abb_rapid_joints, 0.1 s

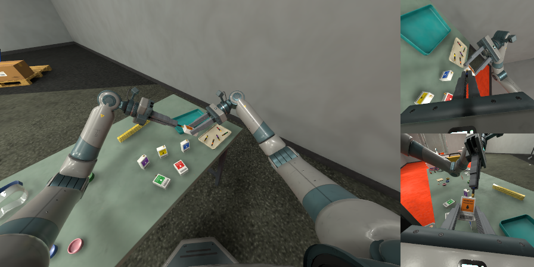R joints 50 20 -35 80 -75 90 -51, 613 1 159, -30 86 -40, 95 23 -21, 44. L joints 44 30 -24 104 -90 85 -141, 615 81 198, 8 -83 -56, -21 -56 80, 6. Torso joints 735. Camera 137 -5 612, 70 -5 -71, -7 -100 0
T_ROB_R: MoveAbsJ [49.9,19.7,-34.6,80.2,-74.6,89.5,-50.8], vmax, fine, tool0;
T_ROB_R: g_MoveTo 43.9;
T_ROB_L: MoveAbsJ [44.4,29.7,-24.5,104.3,-90.4,85.0,-140.6], vmax, fine, tool0;
T_ROB_L: g_MoveTo 6.1;
Set_torso [734.5];

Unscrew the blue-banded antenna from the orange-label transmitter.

T_ROB_R: MoveAbsJ [50.0,19.7,-34.6,80.2,-74.5,89.6,-50.8], vmax, fine, tool0;
T_ROB_R: g_MoveTo 34.0;
T_ROB_L: MoveAbsJ [44.4,29.5,-24.3,104.3,-90.5,85.2,-106.9], vmax, fine, tool0;
T_ROB_L: g_MoveTo 0.1;
